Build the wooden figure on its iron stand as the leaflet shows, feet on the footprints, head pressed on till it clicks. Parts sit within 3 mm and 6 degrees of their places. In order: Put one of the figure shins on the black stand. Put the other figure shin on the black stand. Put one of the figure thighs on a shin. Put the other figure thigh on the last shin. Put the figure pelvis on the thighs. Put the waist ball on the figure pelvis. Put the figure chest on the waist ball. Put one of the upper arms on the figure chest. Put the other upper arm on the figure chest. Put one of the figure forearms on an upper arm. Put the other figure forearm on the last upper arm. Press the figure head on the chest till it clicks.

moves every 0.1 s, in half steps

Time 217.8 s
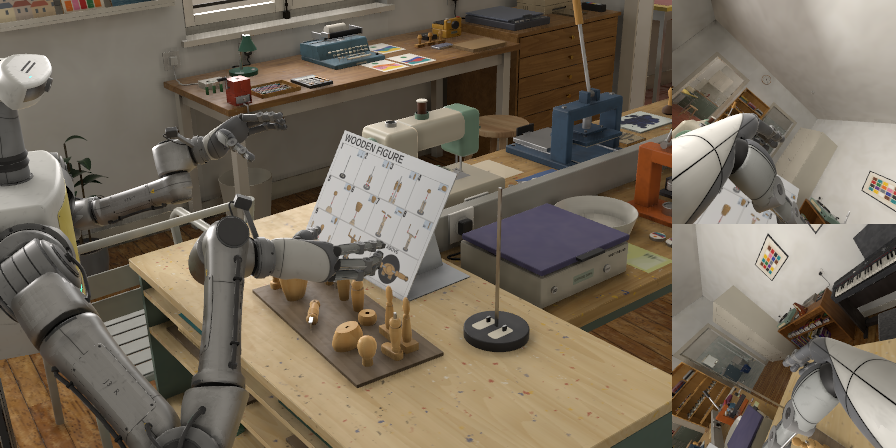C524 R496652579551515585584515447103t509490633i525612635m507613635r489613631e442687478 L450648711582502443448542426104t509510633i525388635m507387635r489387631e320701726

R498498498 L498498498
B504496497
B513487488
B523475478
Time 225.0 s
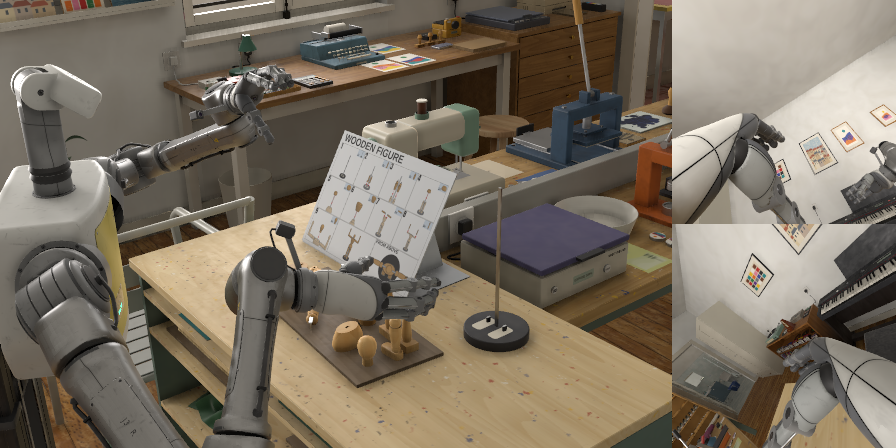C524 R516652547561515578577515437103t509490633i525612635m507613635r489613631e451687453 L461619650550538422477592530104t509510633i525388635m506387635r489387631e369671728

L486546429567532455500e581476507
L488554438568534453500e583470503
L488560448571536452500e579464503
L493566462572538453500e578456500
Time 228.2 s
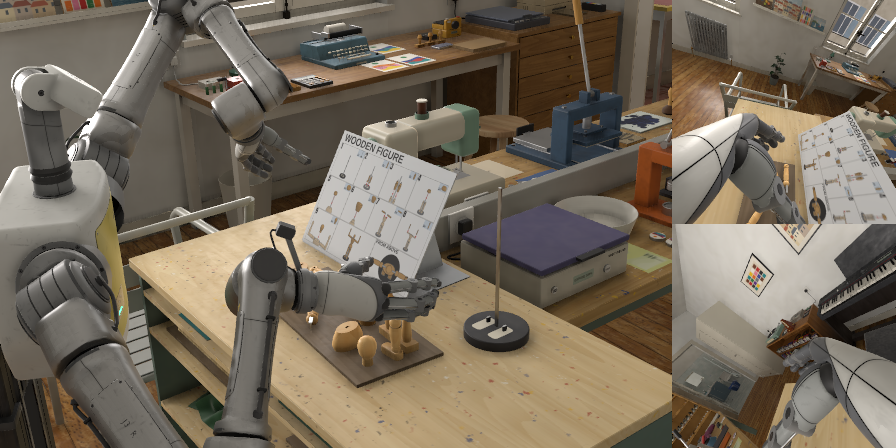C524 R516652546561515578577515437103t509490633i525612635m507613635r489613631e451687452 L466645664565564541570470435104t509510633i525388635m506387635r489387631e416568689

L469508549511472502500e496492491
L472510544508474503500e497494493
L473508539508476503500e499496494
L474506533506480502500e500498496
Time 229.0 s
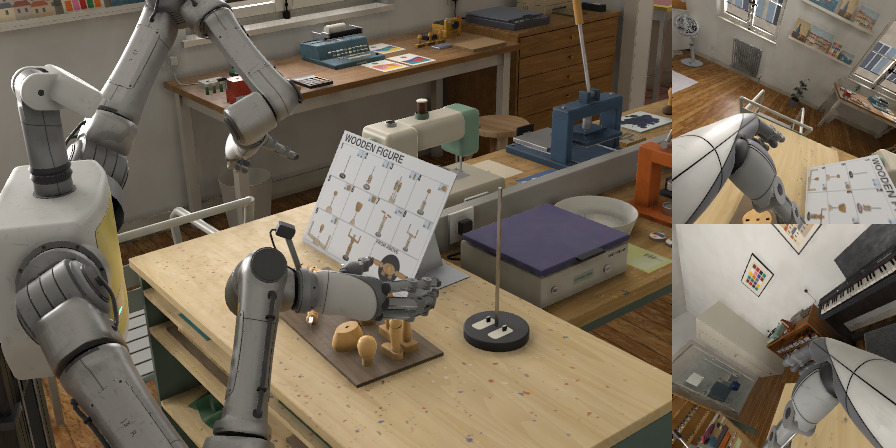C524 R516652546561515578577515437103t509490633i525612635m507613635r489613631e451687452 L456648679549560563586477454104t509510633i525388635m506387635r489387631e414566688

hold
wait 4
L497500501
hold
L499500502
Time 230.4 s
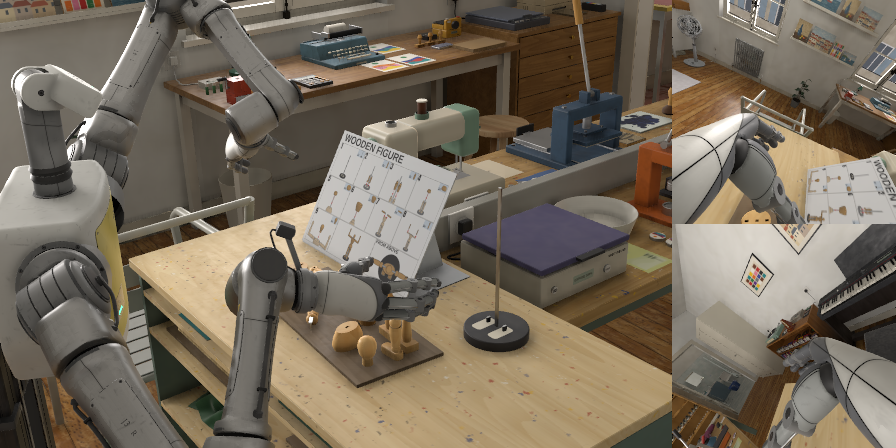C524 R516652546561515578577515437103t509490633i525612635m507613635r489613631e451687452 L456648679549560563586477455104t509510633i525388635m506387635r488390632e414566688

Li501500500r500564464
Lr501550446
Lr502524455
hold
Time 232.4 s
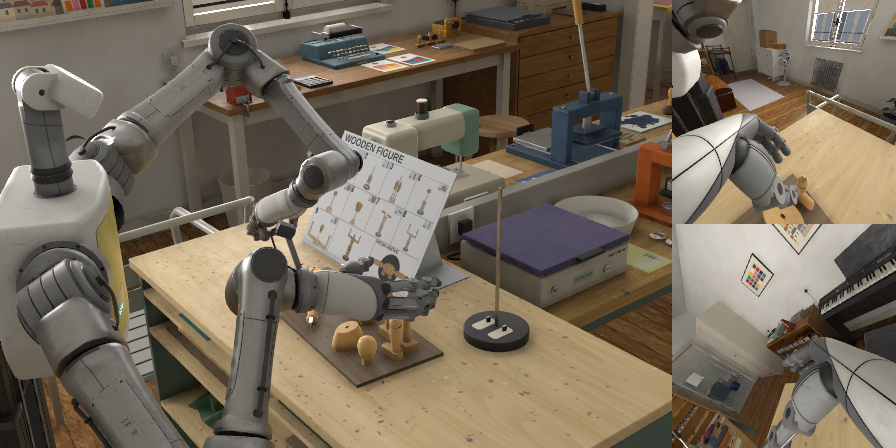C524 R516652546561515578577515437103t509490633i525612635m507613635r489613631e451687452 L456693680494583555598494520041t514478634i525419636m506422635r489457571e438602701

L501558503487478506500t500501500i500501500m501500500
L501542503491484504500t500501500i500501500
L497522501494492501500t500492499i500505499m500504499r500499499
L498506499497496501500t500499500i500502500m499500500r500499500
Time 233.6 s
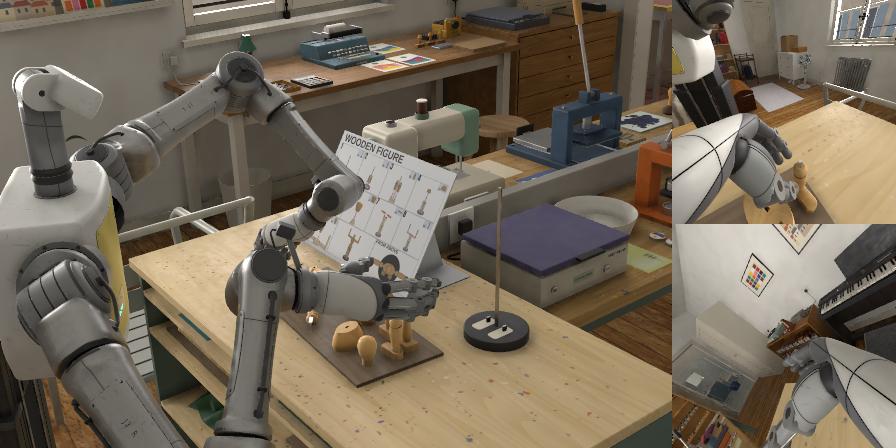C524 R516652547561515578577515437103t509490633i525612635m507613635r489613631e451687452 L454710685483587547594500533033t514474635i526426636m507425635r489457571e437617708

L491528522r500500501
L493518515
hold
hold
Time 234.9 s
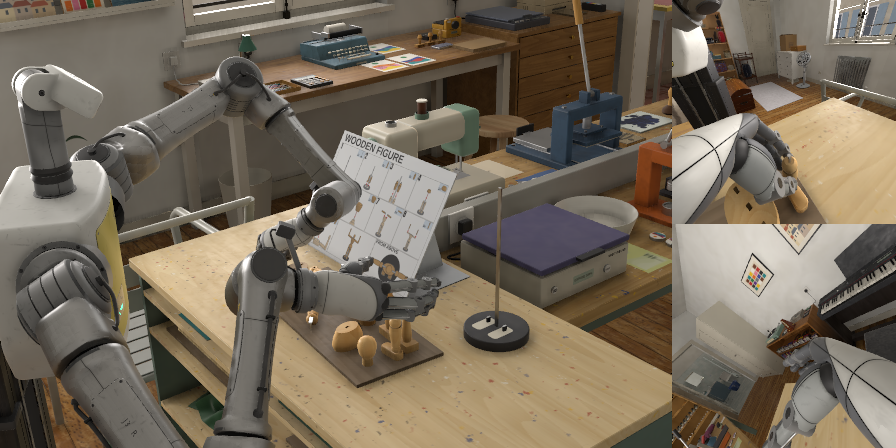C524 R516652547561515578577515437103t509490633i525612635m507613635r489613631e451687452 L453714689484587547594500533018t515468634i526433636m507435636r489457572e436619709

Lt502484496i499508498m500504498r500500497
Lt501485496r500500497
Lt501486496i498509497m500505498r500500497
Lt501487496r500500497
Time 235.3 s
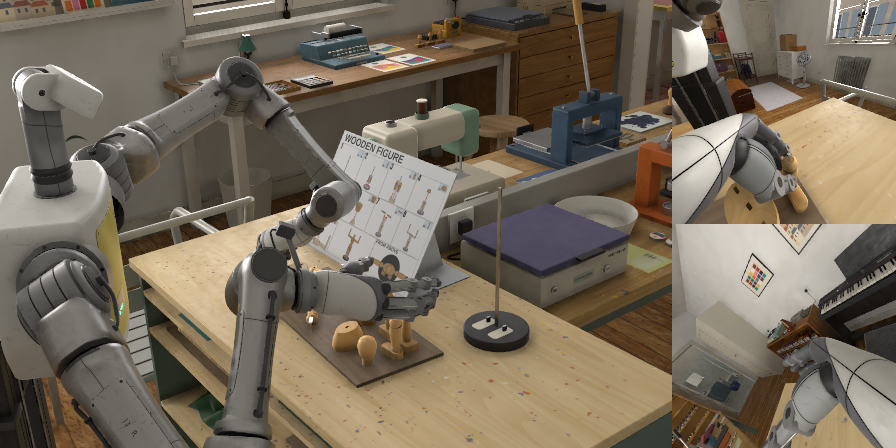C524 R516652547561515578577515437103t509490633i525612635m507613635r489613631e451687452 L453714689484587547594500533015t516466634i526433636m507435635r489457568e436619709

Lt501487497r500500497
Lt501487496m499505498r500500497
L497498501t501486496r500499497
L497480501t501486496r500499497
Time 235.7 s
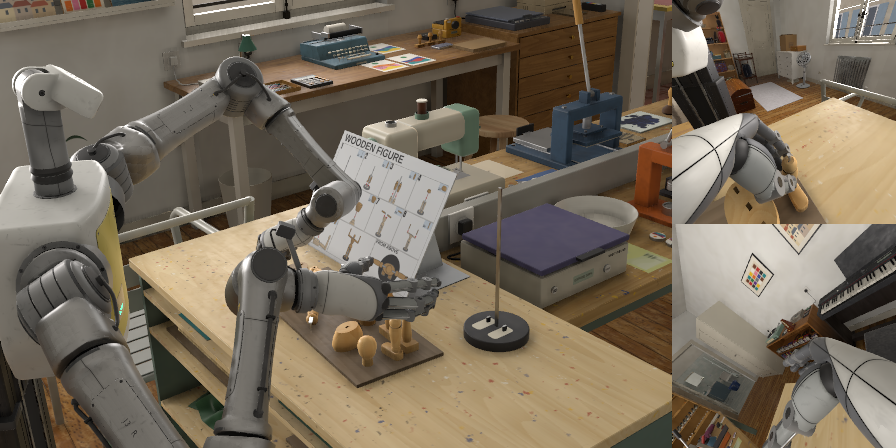C524 R516652547561515578577515437103t509490633i525612635m507613635r489613631e451687452 L453714689484587547594500533015t516466634i526434636m507435635r489456564e436619709

L498452499t501486496r500499497
L505424496500504500500t501486496r500499498
L514406492500510500500t501485496i498510497r500499498
L531412484500520500500t501483495i498511497m500506498r500498499
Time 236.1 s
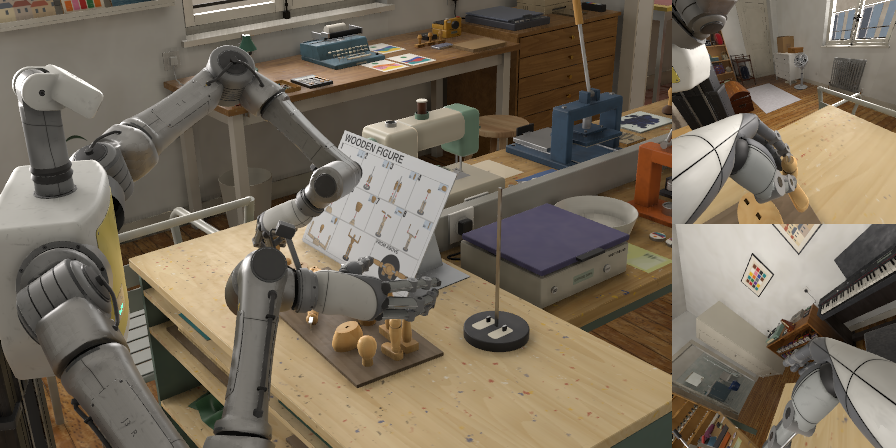C524 R516652547561515578577515437103t509490633i525612635m507613635r489613631e451687452 L455701688486587547596500529015t516466634i526434636m506435635r489455561e432611709

L549434475502530501500t501481494i498512496m500507497
L561456468502538501500t501482494e550474447
L566468466502540501500t501482494
L563474469502540501500t501482494
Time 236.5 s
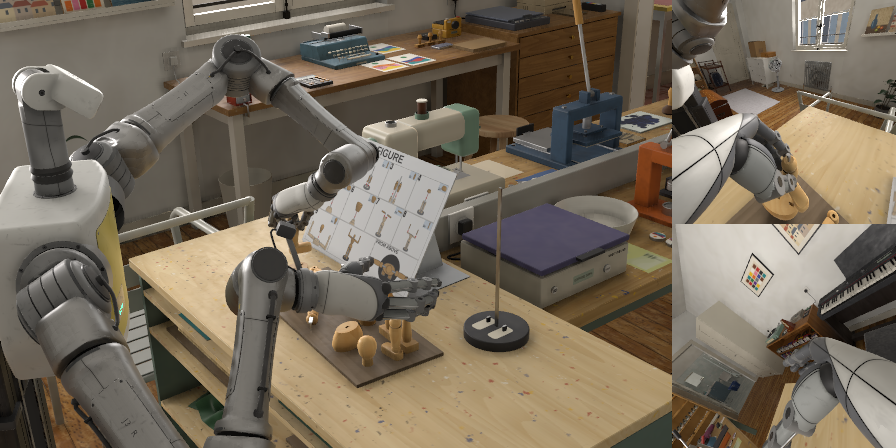C524 R516652546561515578577515437103t509490633i525612635m507613635r489613631e451687452 L467690682497587549600500505015t516465634i526434636m507435635r489453560e440605701

L560478469500540500500t501482494
L556480472501540498500t501482494
L555482473501540498500t501482494
L551486476501540498500t501482494
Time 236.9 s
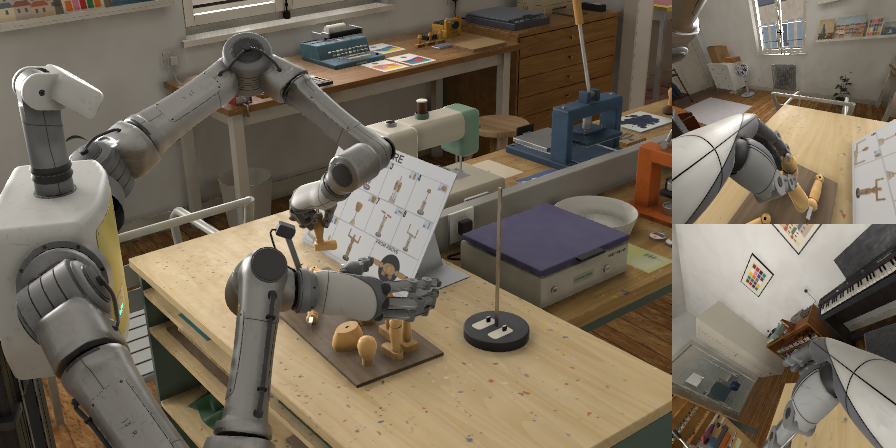C524 R516652546561515578577515437103t509490633i525612635m507613635r489613631e451687452 L481686677511587548597501476015t516465634i526434636m507435635r489453560e447603692

L546490477500540500500t501482494
L542492479500540500500t501482494
L541492481501540498500t501482494
L537494483501540498500t501482494e510486473
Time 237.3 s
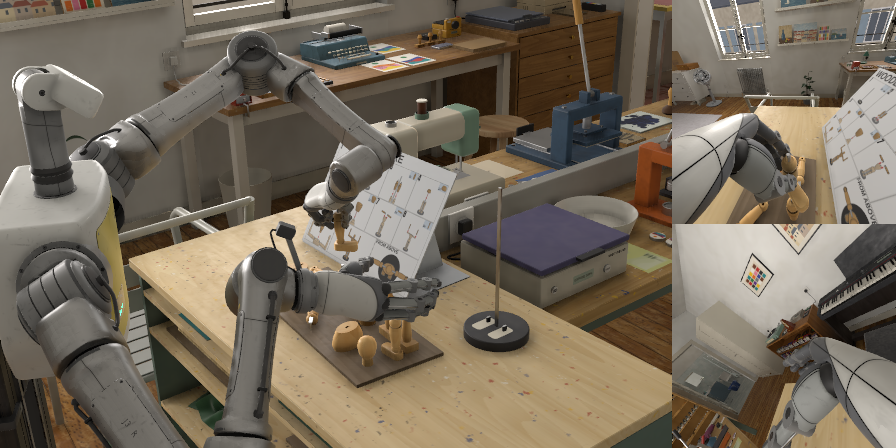C524 R516652546561515578577515437103t509490633i525612635m507613635r489613631e451687452 L491684672524587543586501449015t516465634i526434636m507435635r489453560e450601686

L534496484501540498500t501482494e507486478
L532498487500540500500t501482494e504490486
L530498486500540500500t501482494
L529500488498538499500t500482494
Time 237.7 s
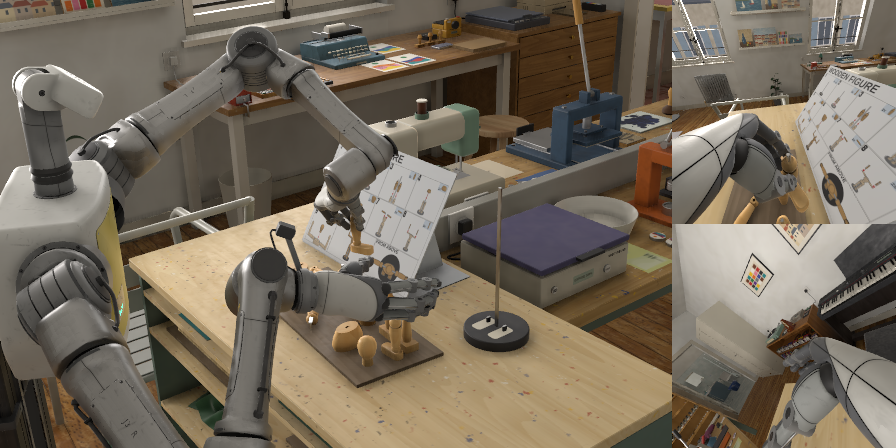C524 R516652546561515578577515437103t509490633i525612635m507613635r489613631e451687452 L499684668536587535568502427015t516465634i526434636m507435635r489453560e451598683

L526502488498538499500t500482494
L524504492500540500500t500482494
L523504491501540498500t500482494m500506497
L523504491501540498500t500482494
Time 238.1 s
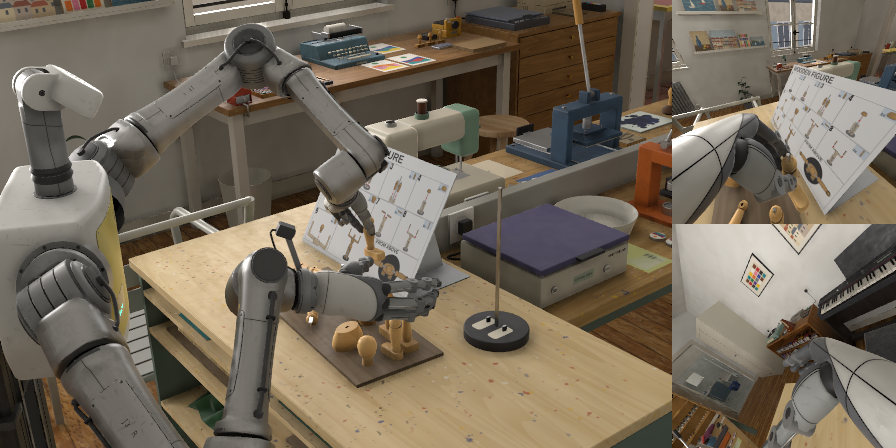C524 R516652546561515578577515437103t509490633i525612635m507613635r489613631e451687452 L506685665544587523544501410015t516465634i526434636m507435635r489453560e450597683

L521504492500538500500t500482494
L521506492498538499500t500482494
L523506493498540499500t500482494
L524508492500540500500t500482494e491498511
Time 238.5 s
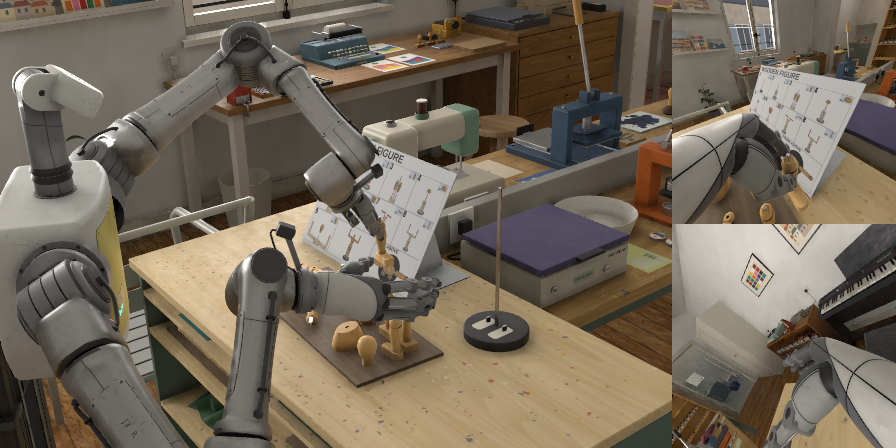C524 R516652546561515578577515437103t509490633i525612635m507613635r489613631e451687452 L511687663549587510517501402015t516465634i526434636m507435635r489453560e448596686

L524508492500540500500t500482494e491498511
L527506491498538499500t500482494
L530508490498538499500t500482494
L531510489500540500500t500482494
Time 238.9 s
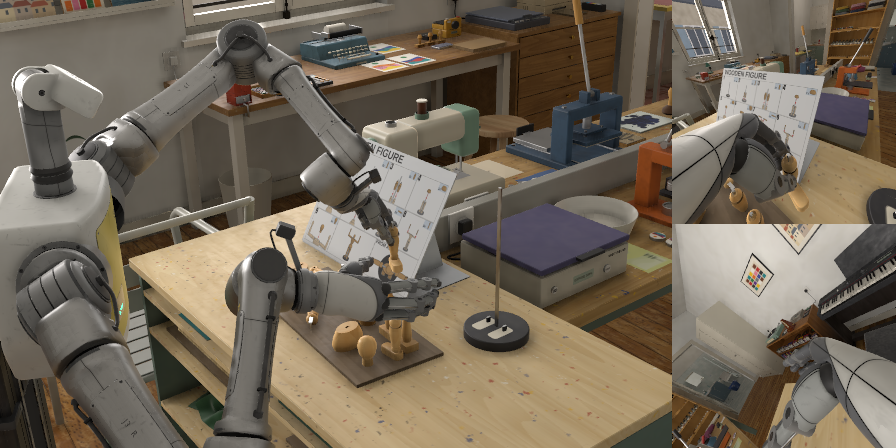C524 R516652546561515578577515437103t509490633i525612635m507613635r489613631e451687452 L518689660549587496489501401015t516465634i526434636m507435635r489453560e445596689

L535510486501540498500t500482494
L537508486499538497500t500482494
L541510484498540499500t500482494
L544512483498540499500t500482494
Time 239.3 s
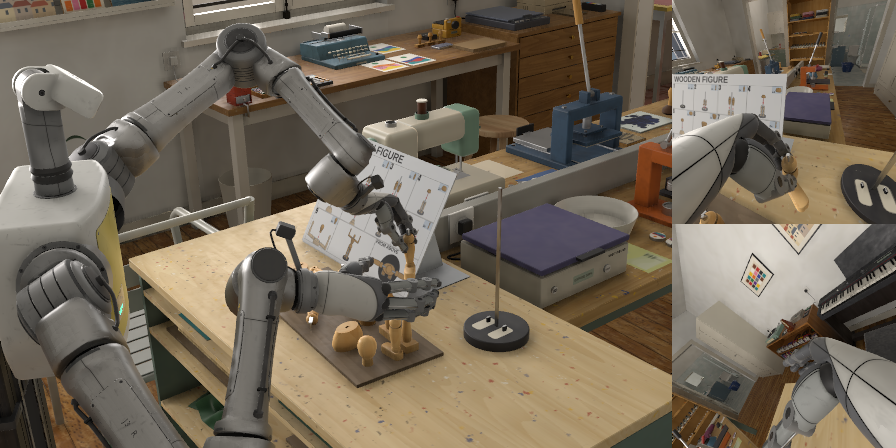C524 R516652546561515578577515437103t509490633i525612635m507613635r489613631e451687452 L526692656545587482461502408015t516465634i526434636m507435635r489453560e444598692

L547512482498538499500t500482494
L552512478498538499500t500482494e513520499
L558514475498540499500t500482494e519522493
L565514473498540499500t500482494e525526487
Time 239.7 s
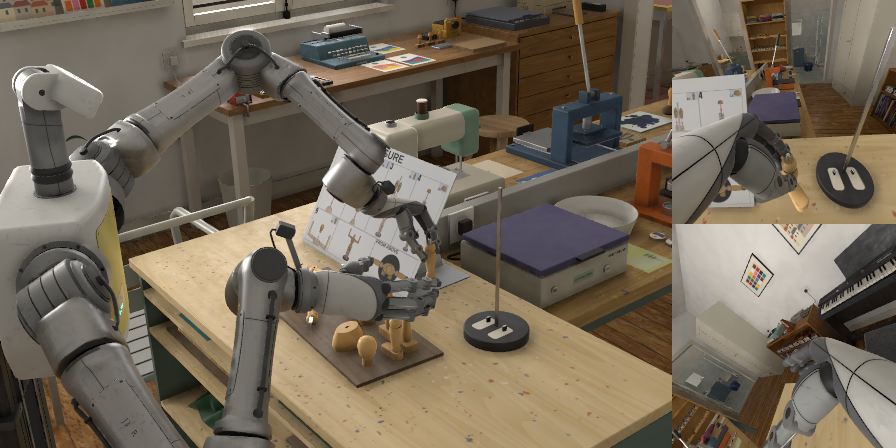C524 R516652546561515578577515437103t509490633i525612635m507613635r489613631e451687452 L537695651538587470436501423015t516465634i526434636m507435635r489453560e447602692

L569518470498540499500t500482494e532534480
L571518470498538499500t500482494
L573520468498538499500t500482494
L574520466498538499500t500482494
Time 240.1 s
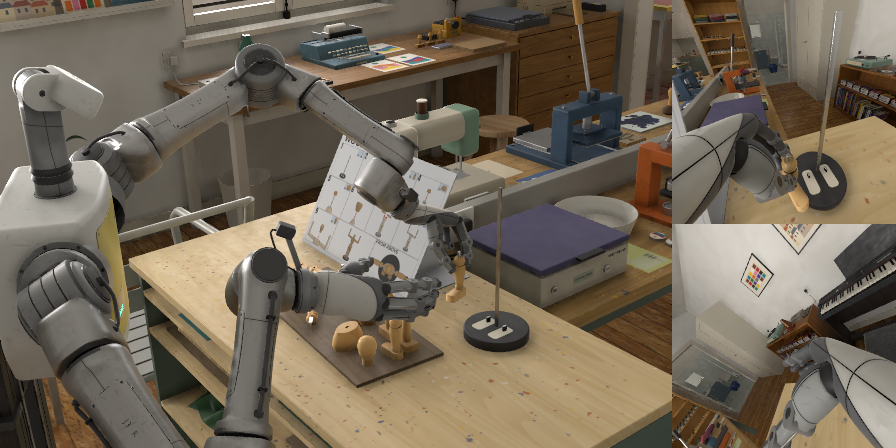C524 R516652546561515578577515437103t509490633i525612635m507613635r489613631e451687452 L552699644527588461417500444015t516465634i526434636m507435635r489453560e453609687

L573522468498536496500t500482494
L559526478498528496500t500482494
L537534490498518496500t500482494
L518528495t500482494
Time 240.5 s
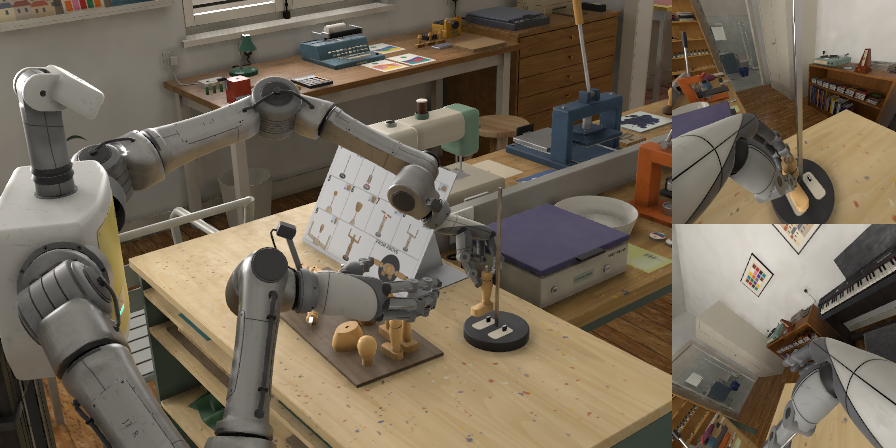C524 R516652546561515578577515437103t509490633i525612635m507613635r489613631e451687452 L564705639518588456407501463015t516465634i526434636m507435635r489453560e459627686

L504512498497502498500t499482494
Lt499482494
Lt499482494
Lt499482494
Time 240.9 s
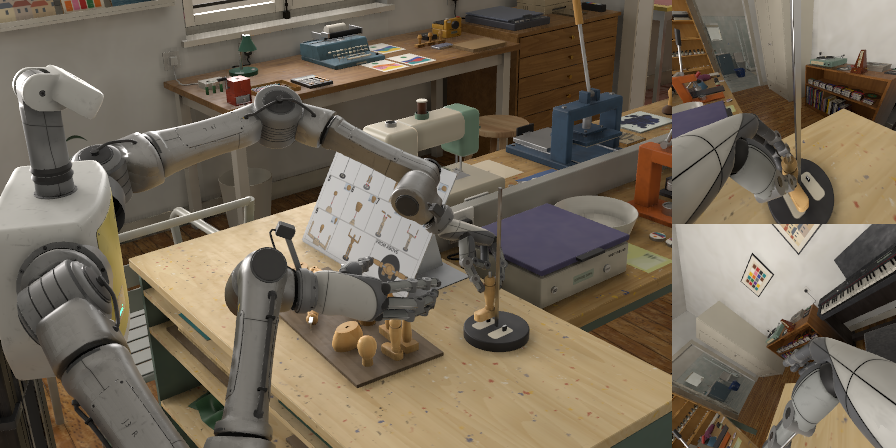C524 R516652546561515578577515437103t509490633i525612635m507613635r489613631e451687452 L565707638518587455407501464015t516465634i526434636m507435635r489453560e459630687

L498498503t499482494
L497498508502500501500t499482494
L496496507t499482494
L495496504502500501500t499482494
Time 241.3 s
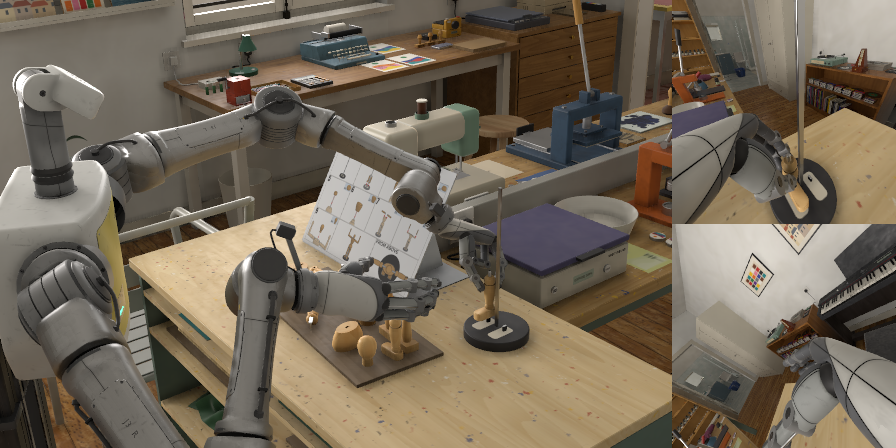C524 R516652546561515578577515437103t509490633i525612635m507613635r489613631e451687452 L565707639518588456407501464015t516465634i526434636m507435635r489453560e459630687

Lt499482494
L497498501t499482494
Lt499482494
L497500501502498501500t499482494
L497502501504498500500t499482494
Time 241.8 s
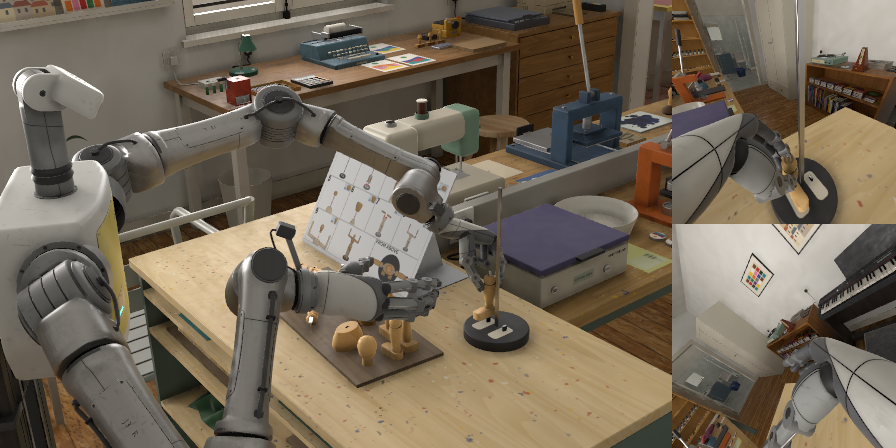C524 R516652546561515578577515437103t509490633i525612635m507613635r489613631e451687452 L565707639517588456407500464015t516465634i526434636m507435635r489453560e459630687

L496504500503498499500t499482494
L496504500t499482495
L496504500t499482495
L497506501t499482494m500506498
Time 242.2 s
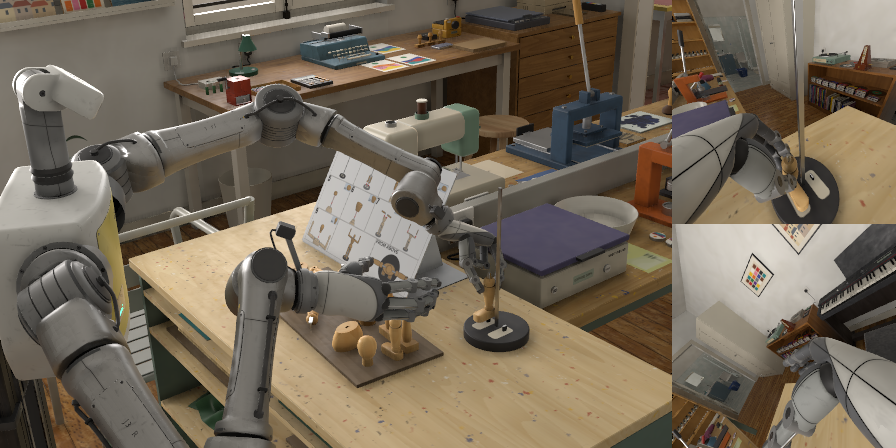C524 R516652546561515578577515437103t509490633i525612635m507613635r489613631e451687452 L565708640518589458407501463015t516466634i526434636m507435635r489453560e460629686

L497506501t499482494
L497506501t499482494
Lt499482494
L496500500t499482494
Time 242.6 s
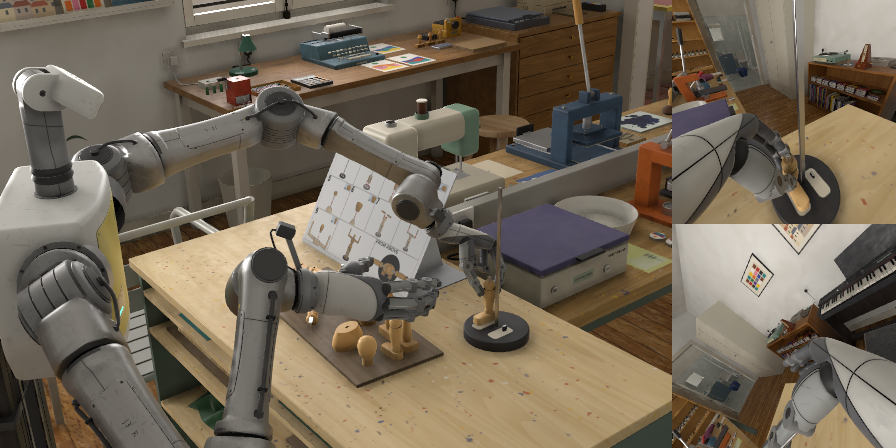C524 R516652546561515578577515437103t509490633i525612635m507613635r489613631e451687452 L565710640517589458407501463015t516465634i526434636m507435635r489453560e460630686

Lt499482494
Lt499482494
Lt499482494
Lt499482494
Lt499482494
L496496500t499482494
Lt499482494
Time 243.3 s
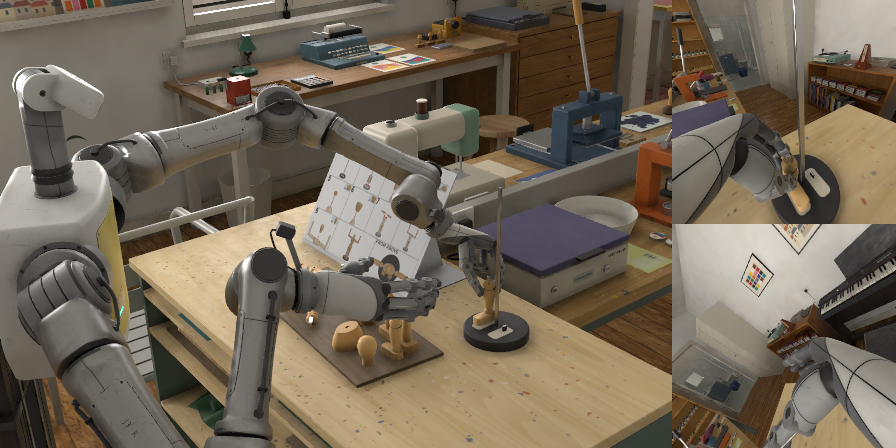C524 R516652546561515578577515437103t509490633i525612635m507613635r489613631e451687452 L565710640518589458407501463015t516465634i526434636m507435635r489453560e460630686

Lt499482494
Lt499482494
Lt499482494
Lt499482494
L497504501t499482494
L497508501t499482494
Lt499482494
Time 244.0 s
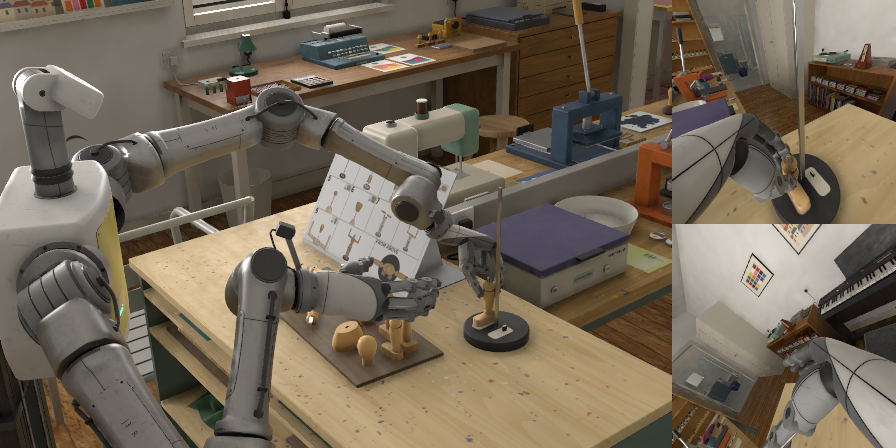C524 R516652546561515578577515437103t509490633i525612635m507613635r489613631e451687452 L565711640518589458407501463015t516465634i526434636m507435635r489453560e460630685

L496502500t499488496i499508497m500504498
L496502500t500497499i500502499m500501499
Lt500501500i500499500m500499500
hold
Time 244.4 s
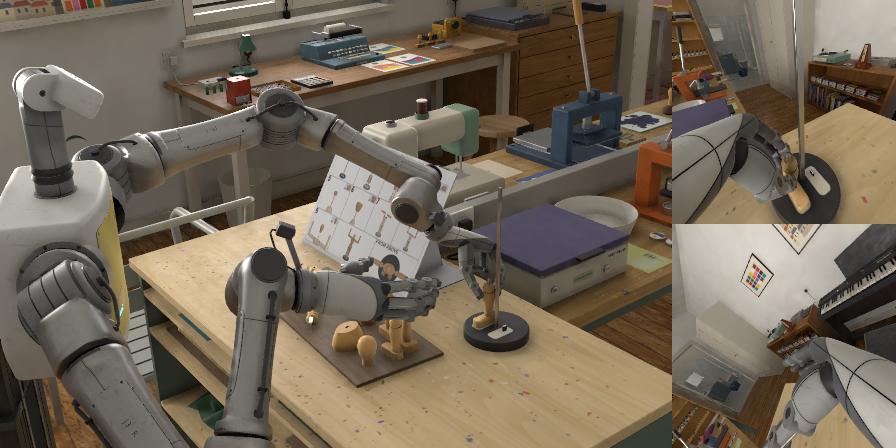C524 R516652546561515578577515437103t509490633i525612635m507613635r489613631e451687452 L565712640518589458407501463017t516466634i527432636m507435635r489453560e460631685

Lt500501500i499500500m500499500
Lt500501500i499499500m500498500
Lt499504500i500496500m500496500
Lt499507499i500493499m500492500r500502504
Lt499506500i500493499m500492500r500501506
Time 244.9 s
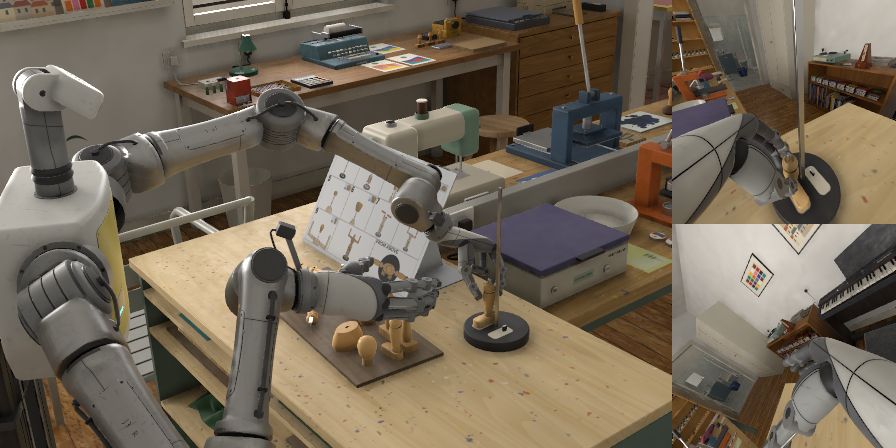C524 R516652546561515578577515437103t509490633i525612635m507613635r489613631e451687452 L565712640518589458407501463026t515471634i526428636m507430635r489454561e460631685

Li500496500r500501506
Li500499500r500501506
hold
Rr500496501 Lr500501503
